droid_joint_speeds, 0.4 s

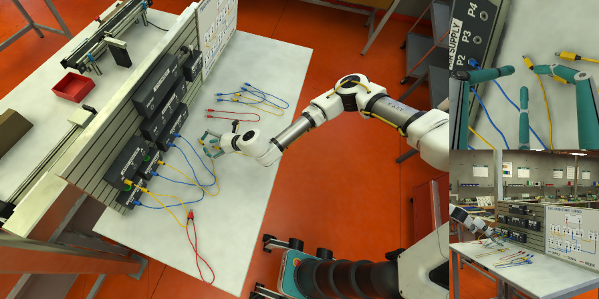R joints 54 54 -89 101 10 -59 -87, 693 -326 54, 70 -19 -69, -66 19 -73, 37, tips 0 -25 199, 21 12 200, -22 13 199. Torso joints 477. Base. Camera 471 135 899, 14 -47 -87, -95 -32 2

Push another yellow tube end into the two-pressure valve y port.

[0.00, -0.10, 0.02, -0.12, 0.02, -0.08, 0.07, 0.83, 0.000, 0.012, -0.001, -0.011, -0.006, 0.000, 0.008, -0.005, 0.000, 0.000, 0.000, 0.000, 0.000]
